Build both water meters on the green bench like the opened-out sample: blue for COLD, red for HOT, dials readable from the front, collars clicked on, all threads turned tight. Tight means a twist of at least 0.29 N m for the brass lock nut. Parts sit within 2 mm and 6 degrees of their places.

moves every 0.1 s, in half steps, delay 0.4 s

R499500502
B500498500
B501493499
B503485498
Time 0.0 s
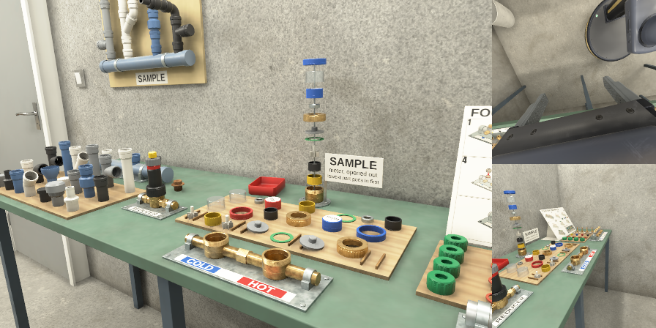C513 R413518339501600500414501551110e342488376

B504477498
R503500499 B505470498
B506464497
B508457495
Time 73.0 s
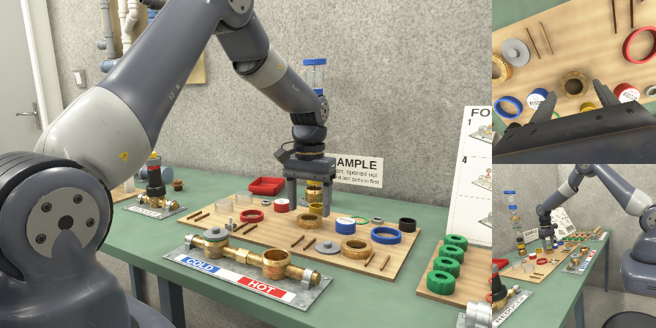C513 R534573442500600500420500560073e489468388

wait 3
R499508497
R499516497
R501522498
R501522498
R498520499
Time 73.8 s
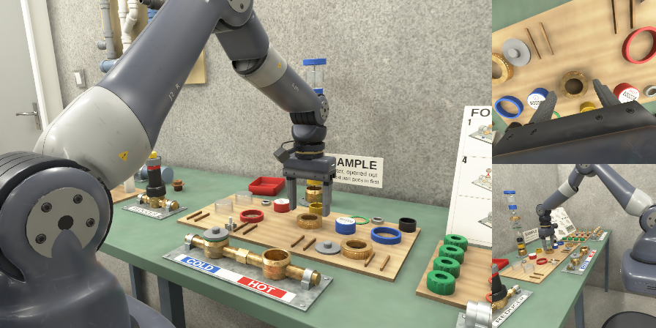C513 R534572442500600500420500560073e489467388

R498512499
hold
hold
R499498497500500500481
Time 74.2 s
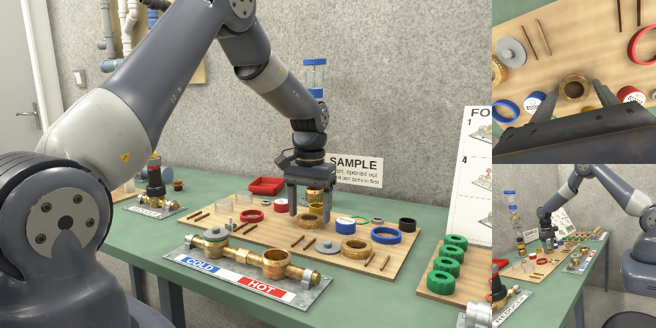C513 R534577442500600500420500560073e490469389

hold
hold
hold
hold
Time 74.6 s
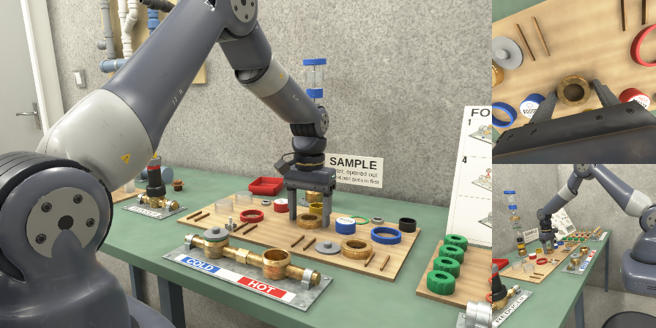C513 R534579442500600500420500560073e490470390

hold
R501498498500500500493
R501498498500500500504
hold
R498498499
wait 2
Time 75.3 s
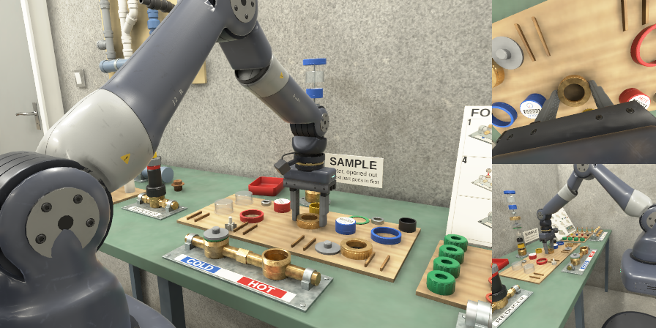C513 R534579442500600500420500560058e490470390

hold
R490484493
R476468485
R445458466
R415460451
R396462440
R393466437500500500500
R392470436
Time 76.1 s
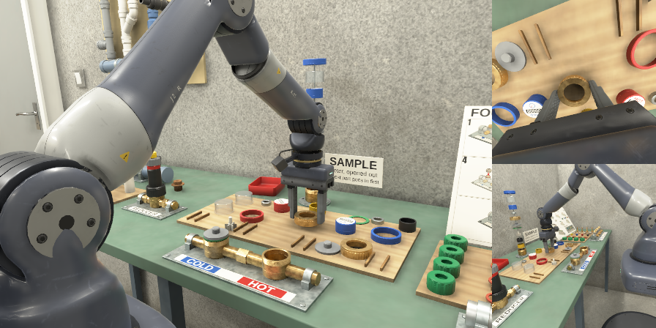C513 R532576441500600500420500560058e488467388

R390472435
R397476438
R406480443
R431488459
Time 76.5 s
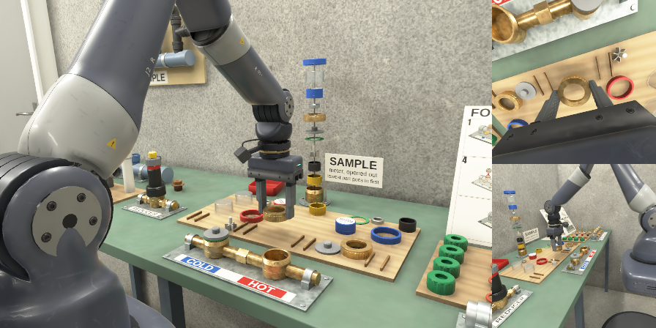C513 R511568429500600500420500560058e475452378

R455494474
R477502488
R492506494
hold
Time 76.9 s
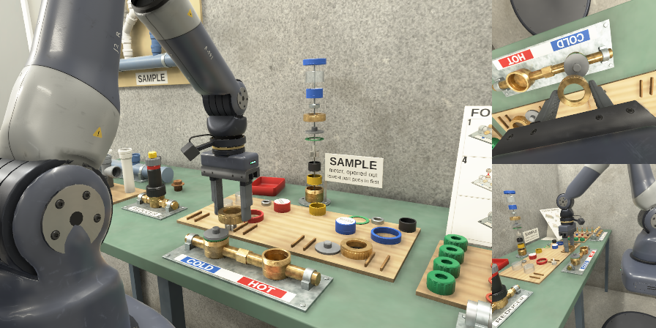C513 R488563416501600500420500560058e461443365

hold
R500498500
hold
hold
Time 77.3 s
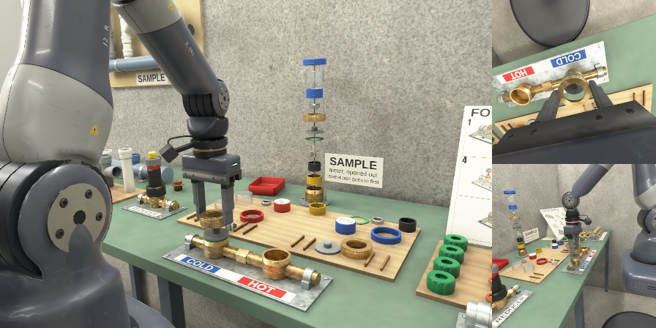C513 R482563413500600500420500560058e458441362

hold
R501500498
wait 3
R501510498
R501520498
R501524498
R499520497
R498516499
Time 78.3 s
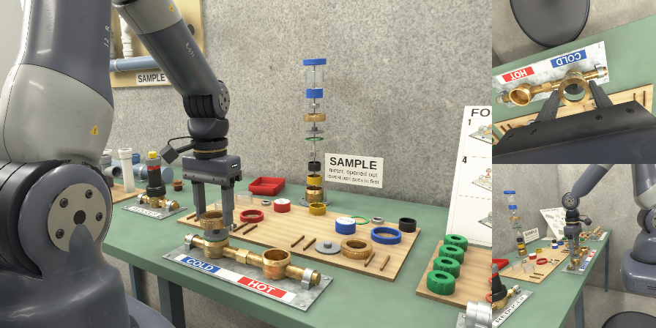C513 R482564413500600500420500560058e458441363

R500510500
R501508498
R501510498
hold
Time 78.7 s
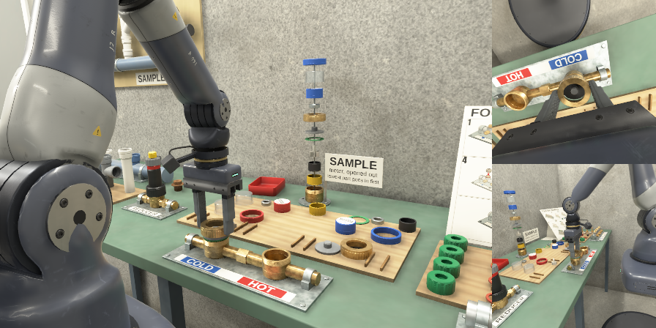C513 R482568412500600500420500560058e460443366

hold
R500500500500548500500
R500500500500598500500
R500500500500618500500
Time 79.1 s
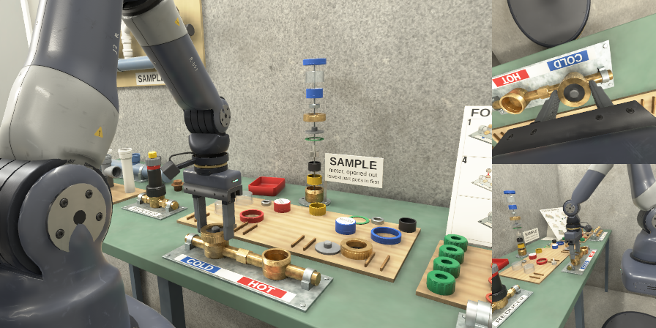C513 R482571413500600500420500560058e461444368

R500500500501616498500
R500500500499618497500
R500500500500616500500
R501500498500616500500
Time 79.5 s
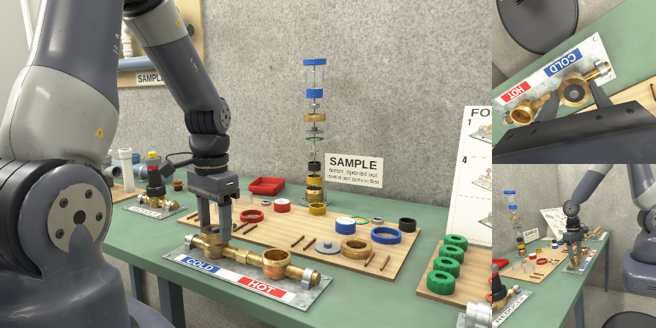C513 R482571413500600500446500584058e461444368

R501500498500614500500
R501500498500616500500
R501500498500616500500
R501500498500618500500
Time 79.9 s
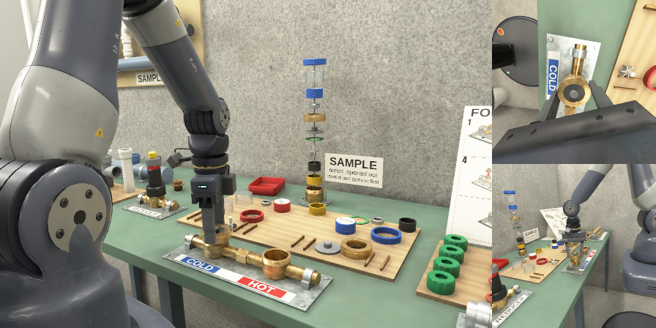C513 R482571413500600500531500595058e461444368

R501500498500610500500
R501500498500570500500
hold
R501500498500504500500
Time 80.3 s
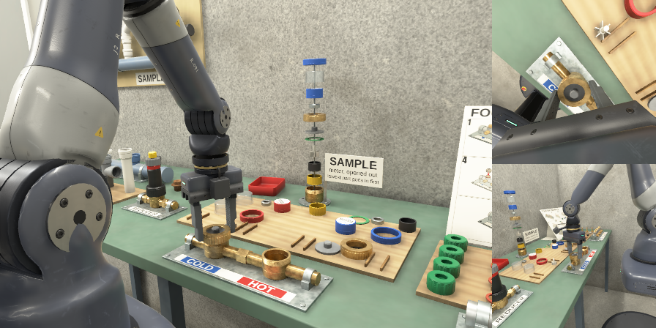C513 R482571413500600500592500539058e461444368

hold
hold
R501502498500500500510
R501502498500500500507
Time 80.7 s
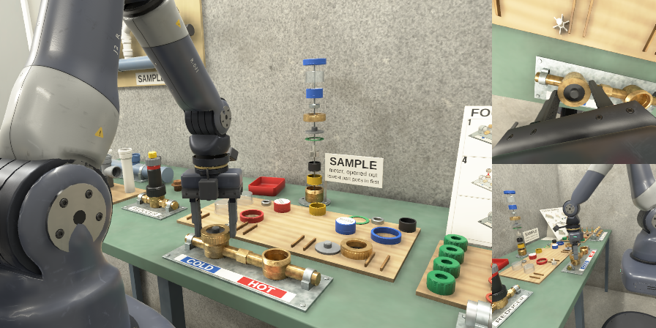C513 R482571413500600500599500487058e461444368

hold
hold
R500498500500492500500
R501498498500452500500
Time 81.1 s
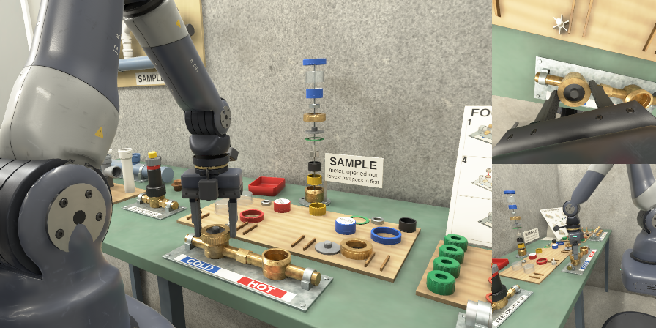C513 R482571413500600500599500486064e461444369

R499498497500408500500
R499500497500388500500
R501500498500384500500
R501500498500384500500
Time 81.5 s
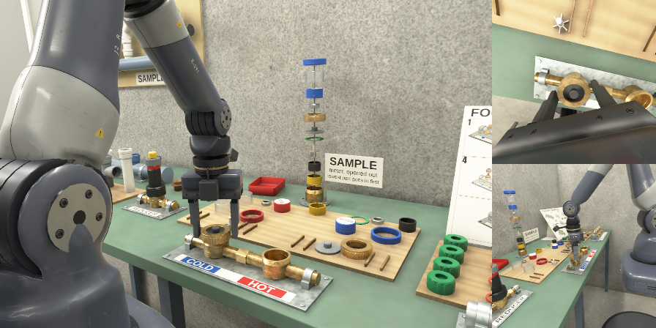C513 R482572413500600500599500489065e461444369

R500498500500386500500
R500498500499386502500
R501500498499388502500
R501500498502384501500
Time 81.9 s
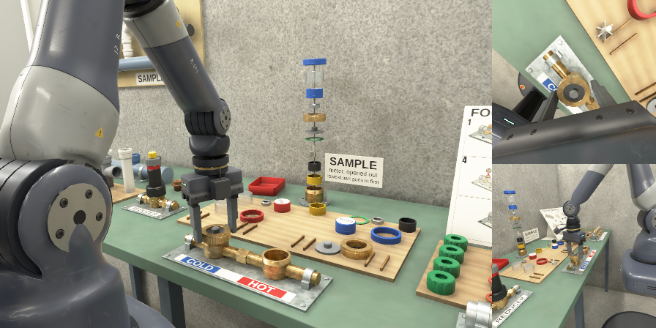C513 R482572413500600500579500561065e461444369

R499498497502386501500
R501498498500386500500
R500500500500388500500
R500500500499384502500
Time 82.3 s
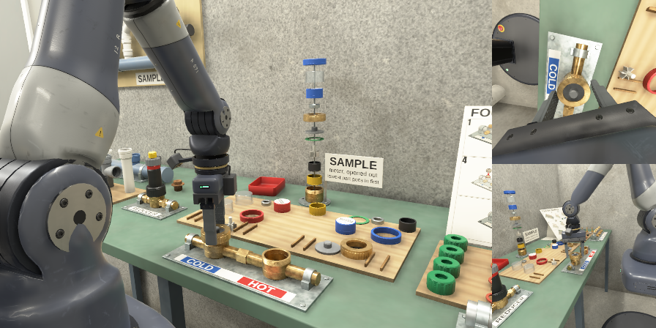C513 R482571413500600500505500600065e461444369

R501500498499384502500
R501500498500384500500
R499498497500386500500
R498498499500386500500
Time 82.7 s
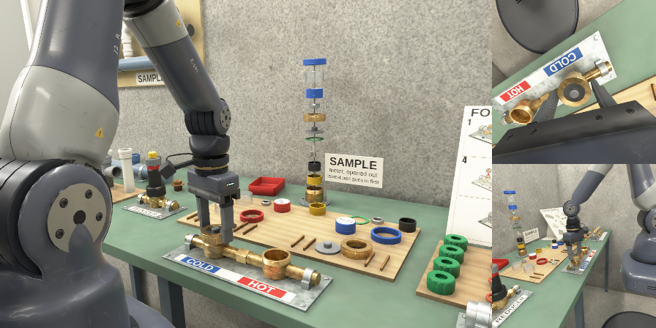C513 R482571413500600500428500570065e461444368

R500500500502386501500
R501500498502386501500
R501498498500386500500
R501498498500384500500
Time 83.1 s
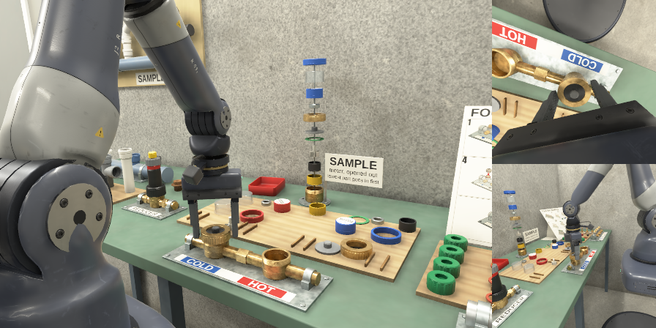C513 R482571413500600500401500490065e461444369

R500500500500386500500
R501500498500384500500
R500500500500384500500
R501498498500386500500
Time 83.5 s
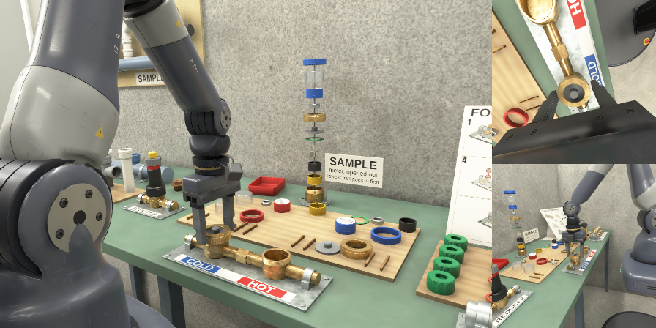C513 R482571413500600500443500418065e461444368

R501498498500392500488
R501500498499434502500
hold
R501500498500496500500
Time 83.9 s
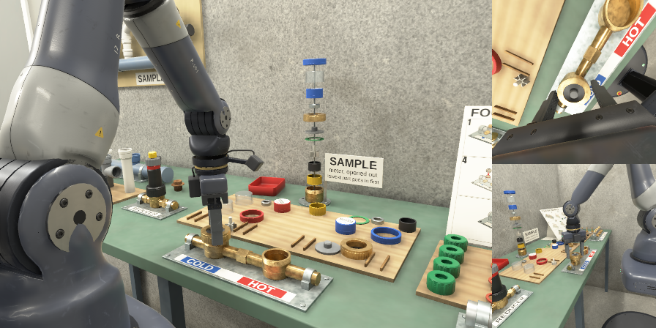C513 R482572413500600500525500403065e461444369

hold
R501500498502500501494
hold
hold
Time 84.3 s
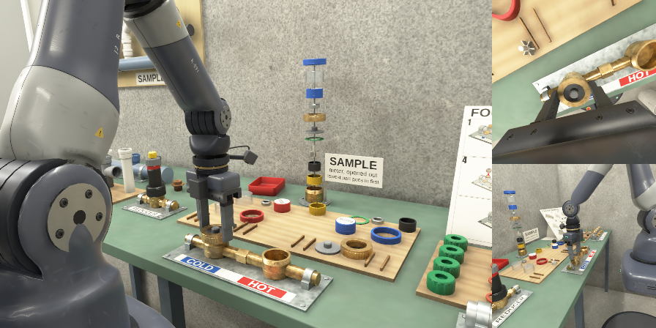C513 R482571413500600499570500428058e461444369

R501500498500548500500
R501500498500598500500
R501500498500616500500
R501500498500616500500
R501500498500614500500
R501500498498614499500
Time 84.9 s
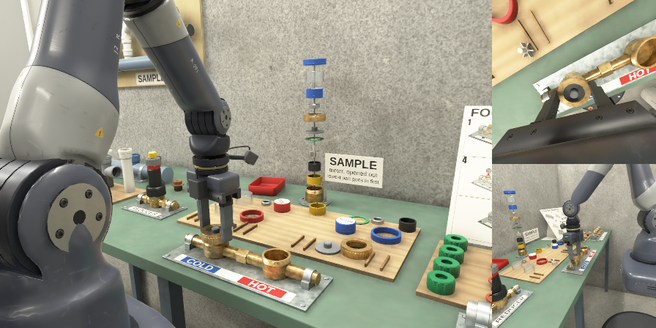C513 R482571413500600500560500420058e461444369

R500500500498616499500
R500500500498614499500
R500500500500616500500
R500500500500616500500
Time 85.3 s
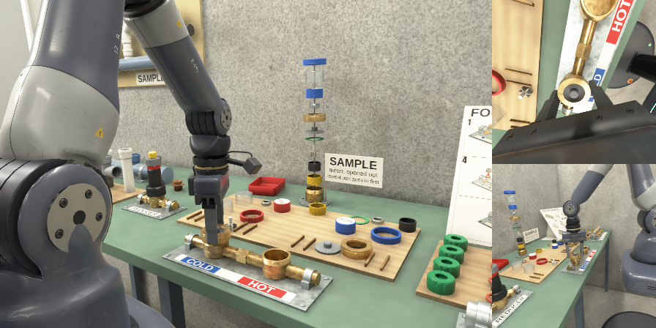C513 R482571413500600500478500402058e461444368

R500500500500616500500
R500500500500616500500
R500500500501618498500
R500500500501616498500
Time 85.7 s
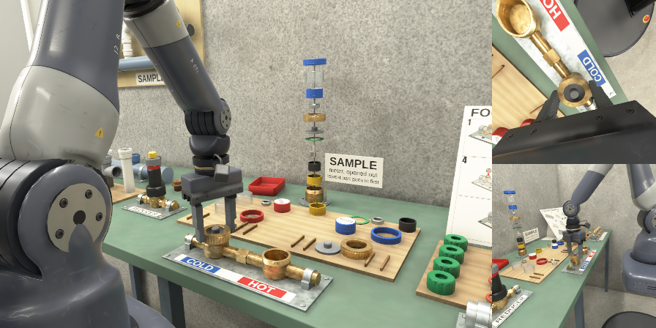C513 R482571413500600500411500453058e461444369

R501500498500614500500
R501500498498614499500
R501500498498616499500
R501500498500614500500
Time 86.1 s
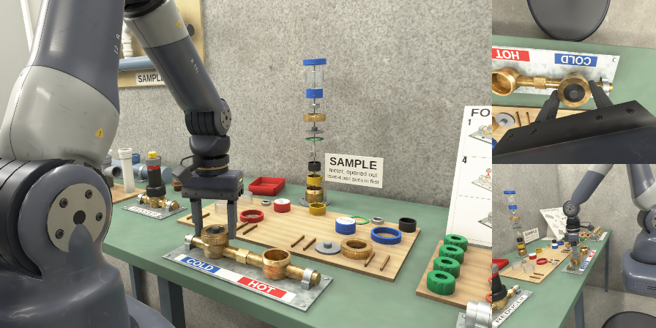C513 R482572413500600500407500538058e461444369

R501500498499616497500
R501500498499616497500
R501500498500614500500
R501500498500614500500
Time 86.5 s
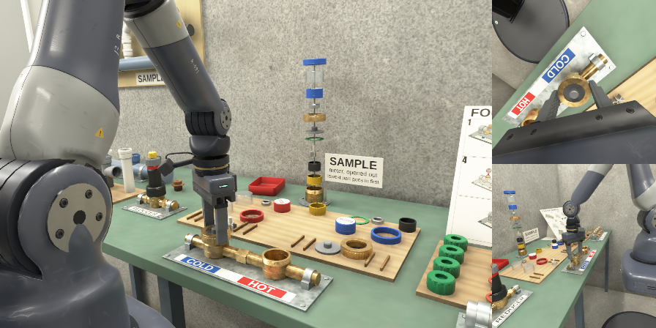C513 R482572413500600500468500595058e461444369

R501500498500616500500
R501500498500616500500
R501500498500616500500
R501500498498610499500
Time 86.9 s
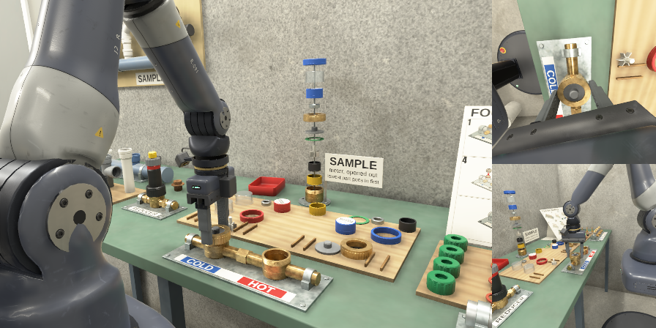C513 R482572413500600500551500586058e461444369

R501500498498566499500
R501500498500524500500
hold
hold
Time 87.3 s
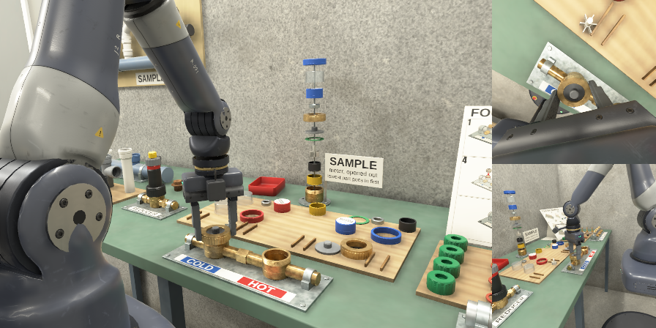C513 R482572413500600500599500516058e461444369

R501500498500500500510
R501500498500500500507
hold
hold
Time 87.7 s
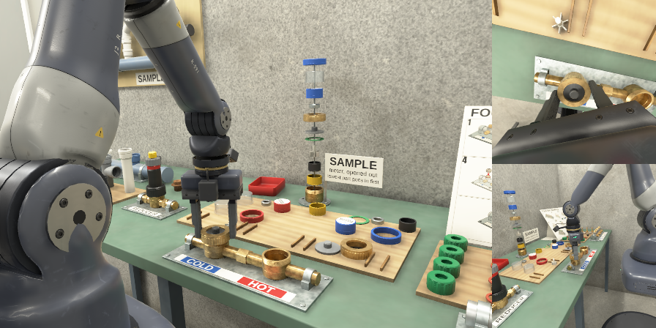C513 R482572413500600500599500486058e461444369

R500498500500474500500
R500498500500428500500
R501500498500396500500
R501500498502386501500
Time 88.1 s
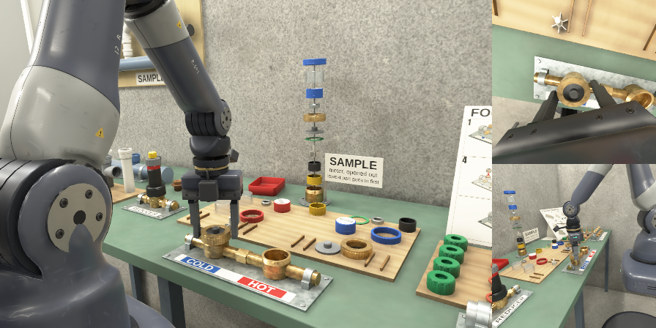C513 R482572413500600500599500486065e461444369

R499500497502386501500
R500498500500386500500
R500498500500386500500
R501500498499384502500
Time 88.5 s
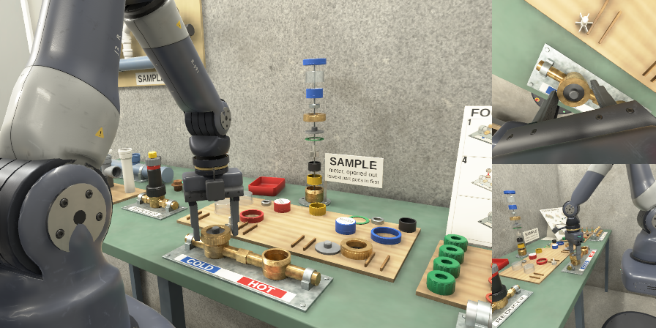C513 R482572413500600500595500531065e461444369

R501500498499388502500
R500498500500384500500
R498498499502386501500
R499500497500386500500
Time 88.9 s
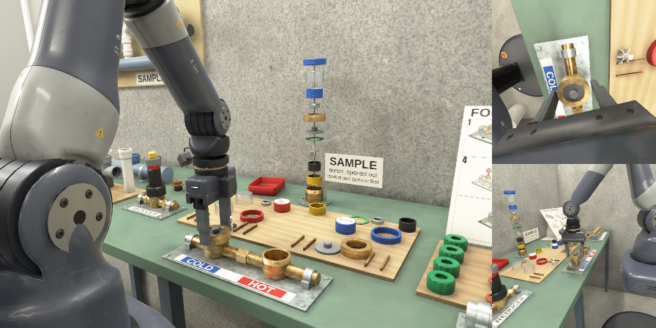C513 R482572413500600500537500593065e461444369

R501500498500384500500
R501500498499388502500
R501498498499384502500
R500498500500386500500
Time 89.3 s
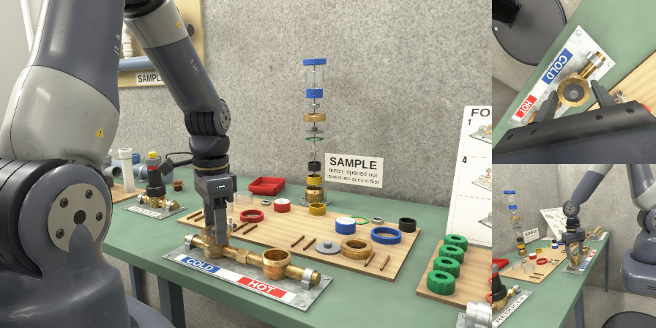C513 R482572413500600500455500589065e461444369

R500500500502384501500
R501500498502384501500
R501500498500386500500
R501498498500386500500
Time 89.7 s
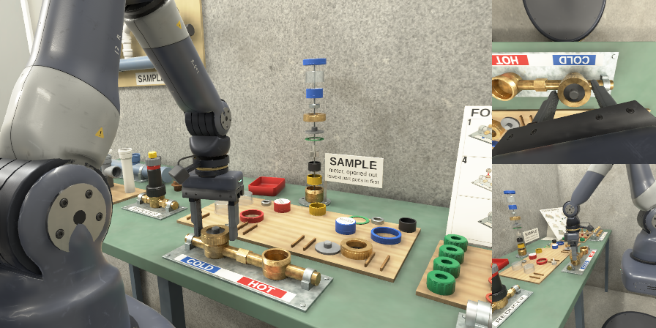C513 R482572413500600500403500524065e461444369

R501498498500386500500
R501500498500388500500
R500500500500386500500
R500500500500384500500
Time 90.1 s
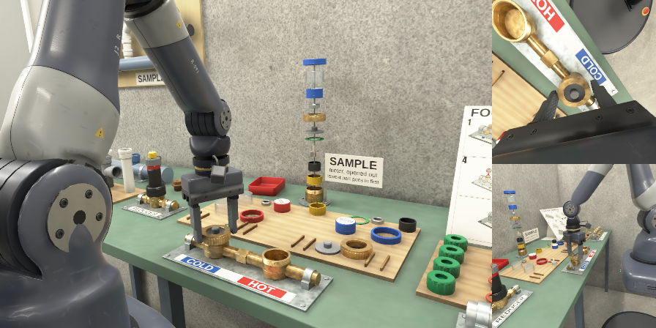C513 R482572413500600500419500442065e461444369

R499498497500386500500
R499498497499386502500
R500500500499410502489
R500500500502458501500
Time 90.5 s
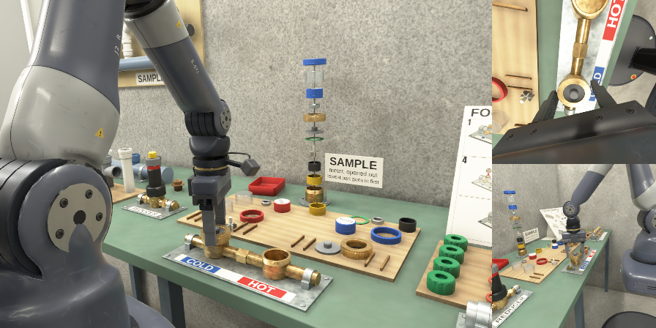C513 R482572413500600500491500400065e461444369

hold
R501498498500500500500
hold
R501498498500500500493
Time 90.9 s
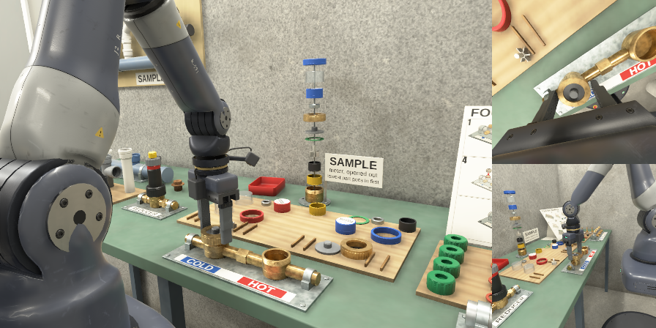C513 R482572413500600499564500423063e461444369

R501498498500500500504
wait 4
R501498498500548500500
R501498498500596500500
R501498498500614500500
R501498498501614498500
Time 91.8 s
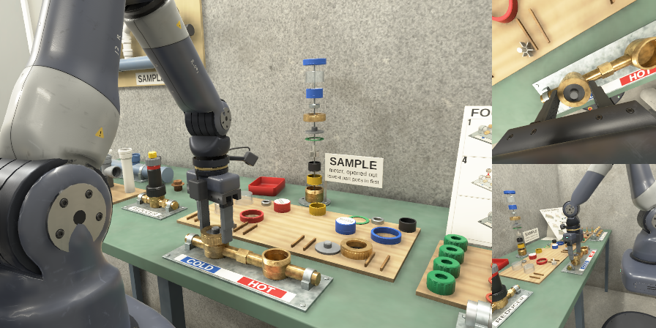C513 R482572413500600500568500427058e461444369

R501498498501616498500
R501498498500616500500
R501498498500614500500
R500498500500614500500
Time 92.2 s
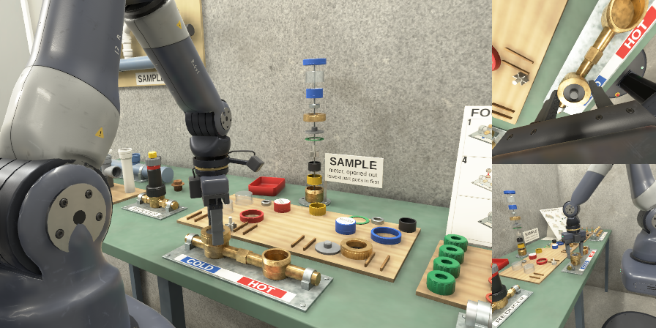C513 R482572413500600500508500400058e461444369

R500498500500614500500
R500498500498616499500
R500498500498616499500
R500498500500614500500
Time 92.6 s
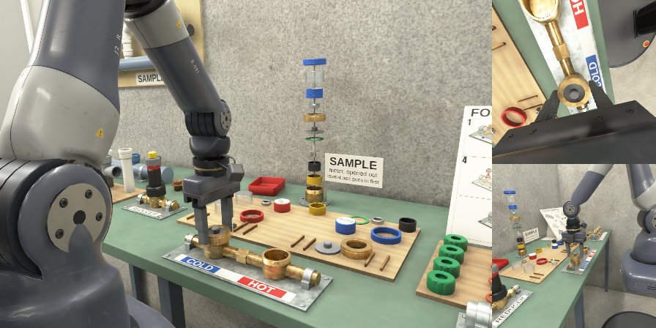C513 R482572413500600500430500429058e461444369

R500498500501616498500
R501498498501614498500
R501498498501614498500
R501498498499614497500
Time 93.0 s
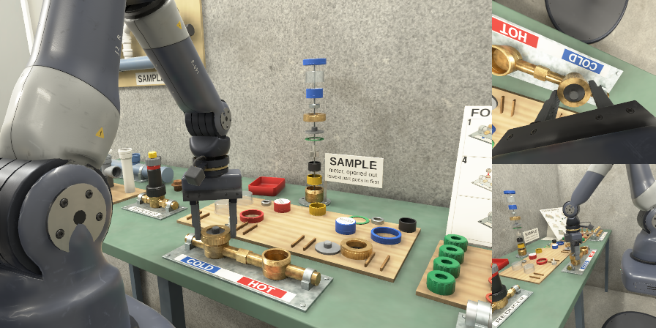C513 R482572413500600499400500507058e461444369

R501498498498614499500
R501498498498614499500
R501498498498614499500
R501498498498616499500
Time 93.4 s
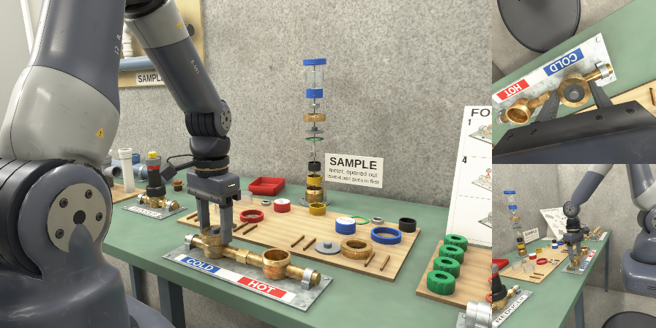C513 R482572413500600500440500580058e461444369

R501498498498612499500
R501498498498614499500
R501498498498612499500
R501498498498614499500
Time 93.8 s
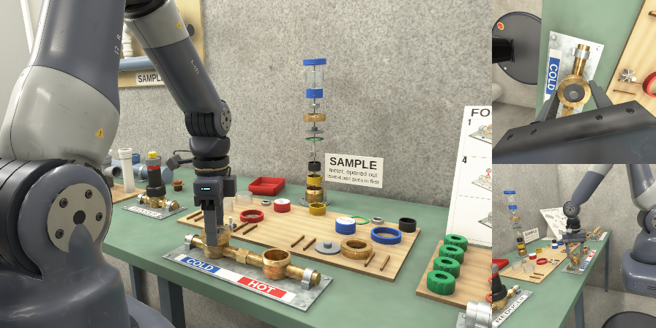C513 R482572413500600501523500597058e461444369

R501498498500614500500
R501498498500608500500
R501498498500568500500
hold
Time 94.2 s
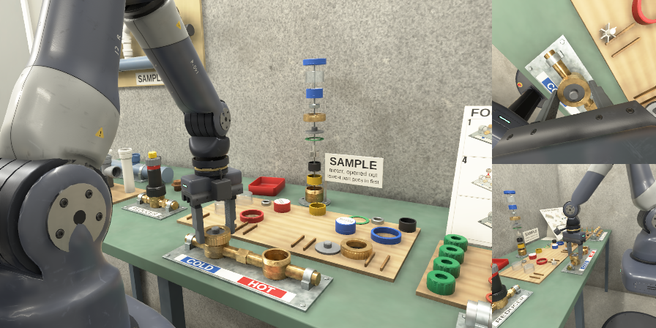C513 R482572413500600500588500547058e461444369

R501498498500504500500
hold
hold
R501498498500498500510
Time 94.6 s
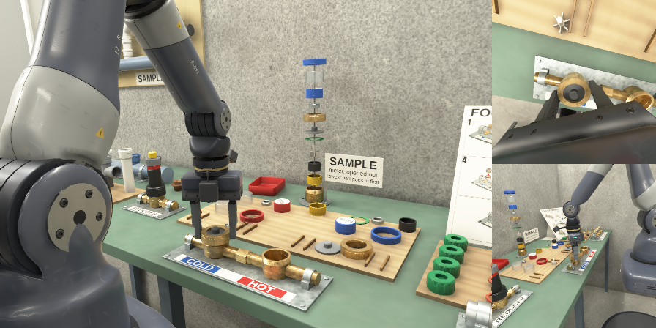C513 R482572413500600500599500487058e461444369

R501498498500498500507
R501500498500500500500
hold
R498500499500492500500
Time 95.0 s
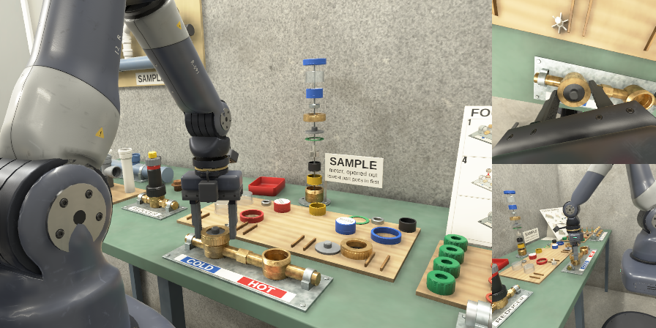C513 R482572413500600500599500486059e461444369

R498498499500452500500
R501498498500408500500
R501500498500390500500
R501500498502386501500
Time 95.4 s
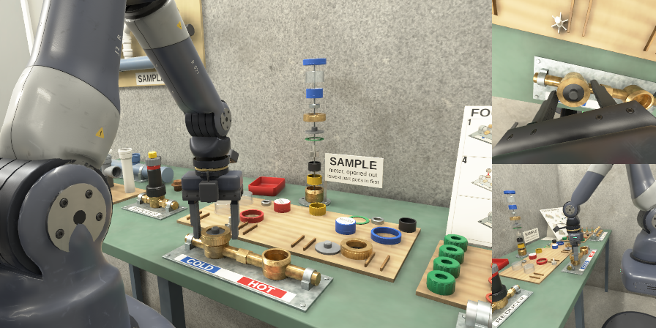C513 R482572413500600500599500487065e461444369

R501498498501382503500
R501498498499384502500
R500500500500386500500
R500500500500382500500
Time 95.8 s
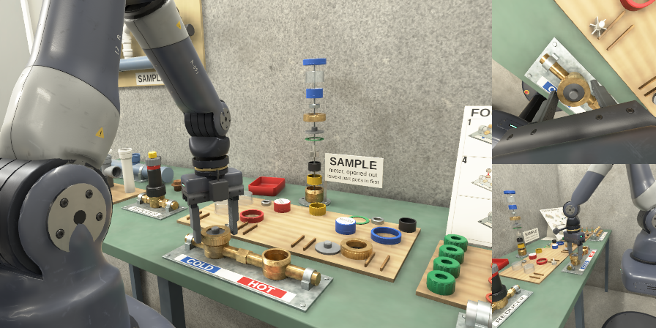C513 R482572413500600500586500552065e461444369

R499500497500384500500
R501498498500384500500
R500498500500384500500
R500500500499386502500
